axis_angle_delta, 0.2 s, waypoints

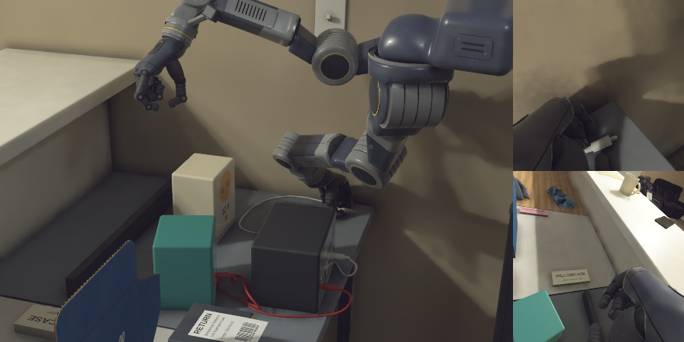R 576 188 341, -22 10 -97, 42 91 0, 10, tips 18 29 107, 18 65 108, 6 44 74, -10 40 66, -22 39 60. L 381 -234 -4, -37 -3 -93, -8 100 0, 13, tips 17 -28 106, 17 -67 108, 7 -44 74, -10 -40 66, -21 -39 59. Base. Camera -329 1319 831, 48 -78 -39, -85 -53 0

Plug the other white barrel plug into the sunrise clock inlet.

right position: 0.0 0.0 0.0; rotation: -0.45 0.89 0.02 0.1; gripper: 1.1; thumb: 0.0 0.0 0.1; index: 0.0 0.0 0.0; middle: 0.0 0.0 0.0; ring: 0.0 0.0 0.0; little: 0.0 0.0 0.0
left position: 0.0 0.0 -0.2; rotation: -0.13 -0.87 0.47 0.1; gripper: 1.2; thumb: 0.0 0.0 0.0; middle: 0.0 0.0 0.0; ring: 0.0 0.0 -0.1; little: 0.1 0.0 0.0
base: 0.0 0.0 0.0
